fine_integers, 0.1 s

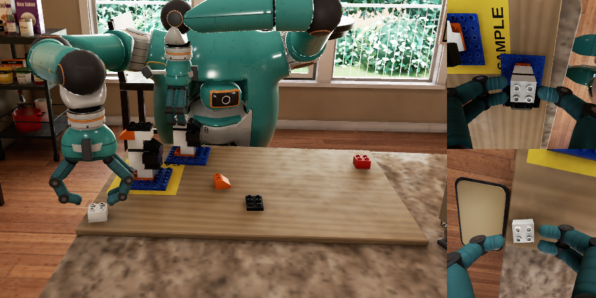R 638 -227 42, 0 -1 -100, -15 99 -1, 43, tips 0 -31 129, 12 30 131, -12 29 131. L 363 -89 98, 0 0 -100, -99 12 0, 37, tips 0 29 128, 12 -26 130, -12 -25 130. Base. Camera 1361 -25 438, -93 3 -38, 3 100 1
63839,-22684,4158,-2346,31303,-94,4292,0,-3082,12937,1151,2950,13062,-1152,2890,13086,36297,-8949,9779,20767,-23543,51,3737,0,2906,12813,1152,-2554,12993,-1152,-2527,12980,0,0,0

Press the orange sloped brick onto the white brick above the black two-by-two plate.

63830,-22688,4124,-2346,31306,-93,4313,0,-3050,13003,1151,2962,13055,-1151,2918,13096,37372,-8217,12079,20972,-23361,52,4223,0,3017,12888,1151,-2920,13068,-1152,-2899,13056,-12,-5,-2
